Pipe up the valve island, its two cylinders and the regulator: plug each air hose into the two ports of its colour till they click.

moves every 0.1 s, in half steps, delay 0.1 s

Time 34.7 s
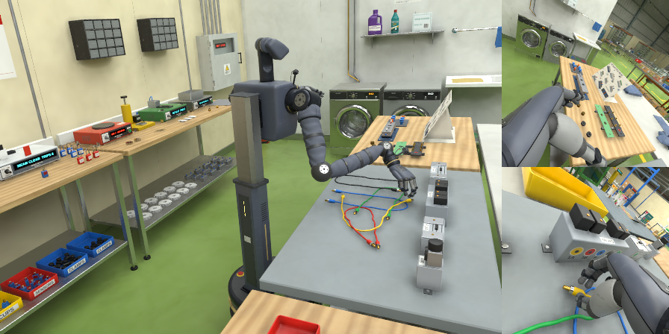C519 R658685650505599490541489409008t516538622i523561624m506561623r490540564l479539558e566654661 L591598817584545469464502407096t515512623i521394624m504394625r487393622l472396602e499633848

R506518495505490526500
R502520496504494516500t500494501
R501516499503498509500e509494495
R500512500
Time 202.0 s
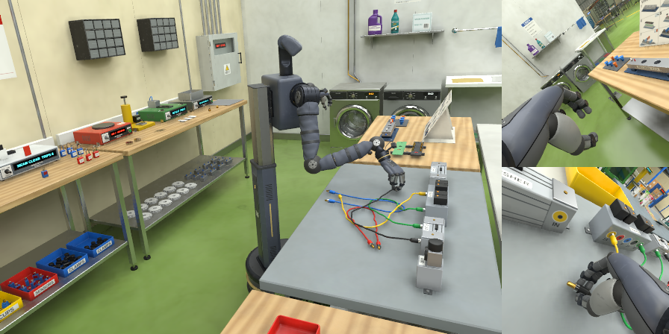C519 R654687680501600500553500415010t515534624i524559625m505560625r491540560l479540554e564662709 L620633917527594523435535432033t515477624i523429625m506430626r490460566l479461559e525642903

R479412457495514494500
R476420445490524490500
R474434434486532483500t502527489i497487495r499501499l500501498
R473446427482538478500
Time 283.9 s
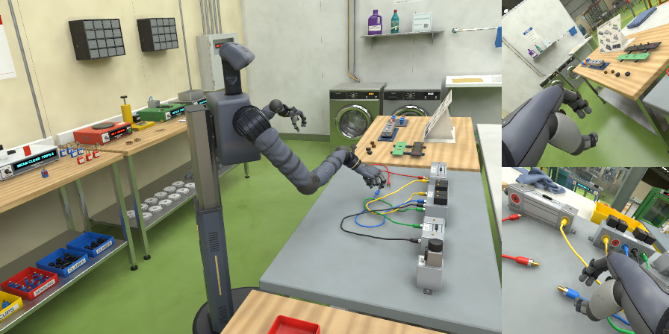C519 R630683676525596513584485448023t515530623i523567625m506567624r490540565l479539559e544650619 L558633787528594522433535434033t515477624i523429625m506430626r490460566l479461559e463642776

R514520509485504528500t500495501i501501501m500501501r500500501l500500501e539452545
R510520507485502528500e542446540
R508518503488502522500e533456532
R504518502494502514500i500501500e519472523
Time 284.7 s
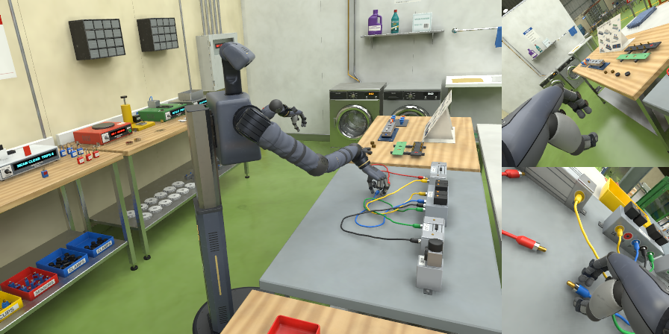C519 R632691678501600499585499447026t515526624i524568625m506568625r490540566l478539559e555636632 L559633787528594522433535434033t515477624i523429625m506430626r490460566l479461559e463642776

hold
Rt499499500
Rt499503500i500496500m500496500
Rt500504500i500495500m500495500
R501502499i500495500m500495500
Rt500504500i500494500m500495500
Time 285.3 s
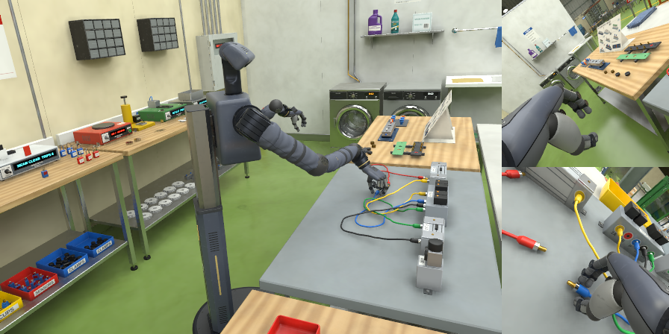C519 R632691678501600500585499447022t515527624i524565626m506565625r490540566l478539559e555636632 L558633787528594522433535434033t515477624i523429625m506430626r490460566l479461559e463642776

Rt500504500i500495500m500495500
Rt500504500i500494500m500495500
Rt500505500i500494500m500495500
Rt500501500i500499500m500499500
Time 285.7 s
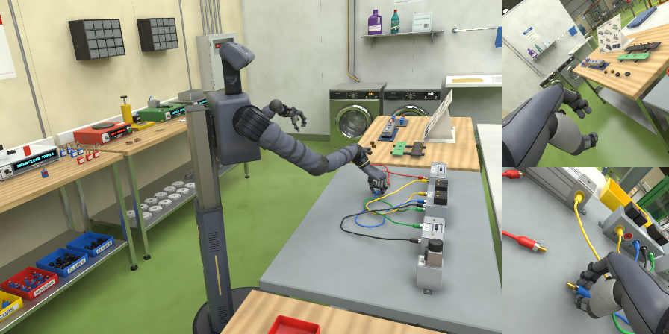C519 R632691678501600500585499447014t515530625i524559626m506559625r490540566l478539559e556635632 L558633787528594522433535434033t515477624i523429625m506430626r490460566l479461559e463642776

Rt501512496i499495497m500495497r500500499l500500499
Rt502522492i498490496m499491495r500500497l501500497
Rt503529488i497487494m499488493
Rm499488494r500500497
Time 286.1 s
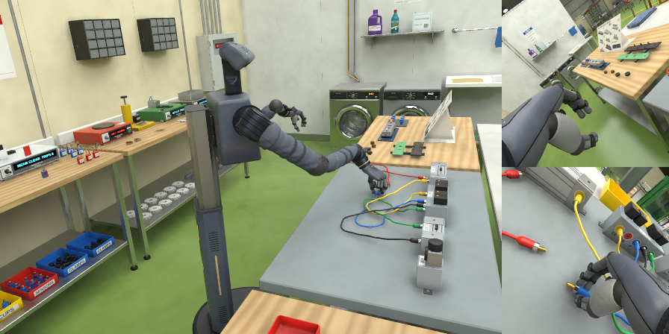C519 R632691678501600500585499447011t515532624i524557625m507558625r490540565l479539558e556636632 L558633787528594522433535434033t515477624i523429625m506430626r490460566l479461559e463642776

R499500501i497486494m499487494r500500497l501500498
R491490508501500499500l500500498
R477478516503500497500r500500497l500500498e502504485
R447468519504500493500r500500497l500500498e491522467
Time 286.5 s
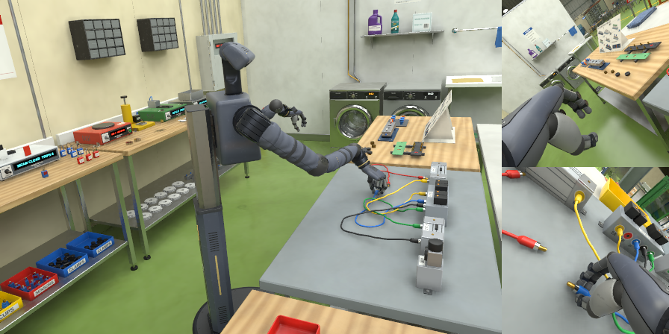C519 R632690678501600500585499447010t515533624i524557625m506558625r490540561l479539555e555636631 L559633787528594522433535434033t515477624i523429625m506430626r490460566l479461559e463642776

R417468517506500489500e475544455
R398482499509500486500r500501497l500501498
R396498479510500485500
R399508463512500483500
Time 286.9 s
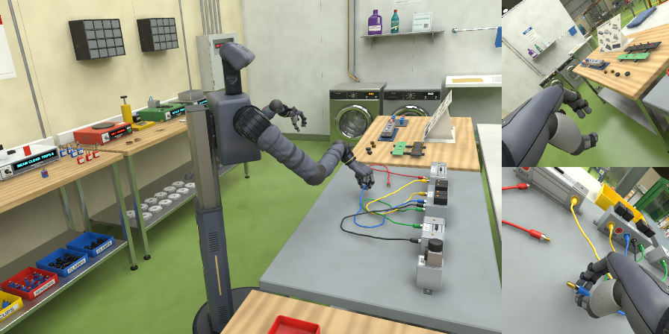C519 R616684681509599505584495447010t515533624i524557625m506558625r490540558l479540553e550644622 L559634787528594521433535434033t515477624i523429625m506430626r490460566l479461559e463642776

R404512450513500482500r499501499l500501499e439548412
R412512438512500481500e432542407
R420510426509500481500
R429508418508502482500r500502499l500501499
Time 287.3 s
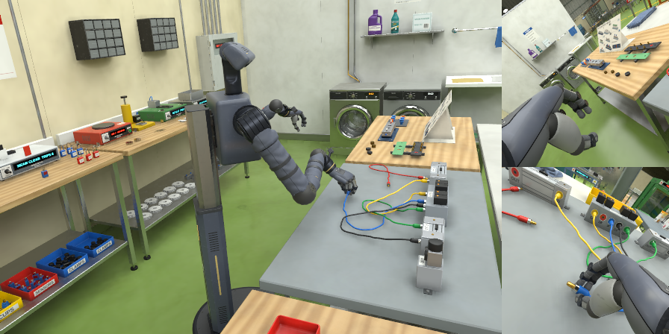C519 R596686672523596514583488446010t515533624i524557625m506558625r490541557l478541552e537656603 L559633787528594522433535434033t515477624i523429625m506430626r490460566l479461559e463642776

R439504412508502482500
R447502408503502483500
R451502406499502484500e457478401
R457500407495502488500e465470407
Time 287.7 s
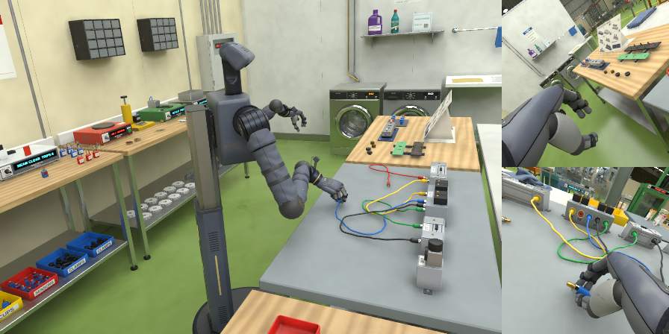C519 R583687653536592518580479444010t515533624i524557625m506558625r490543556l478542551e523657581 L559633787528594521433535434033t515477624i523429625m506430626r490460566l479461559e463642776

R461500405493506493500e466466417
R461500405494516497500e463470431
R461500405497526500500e462474445
R461500405500532500500e463476452
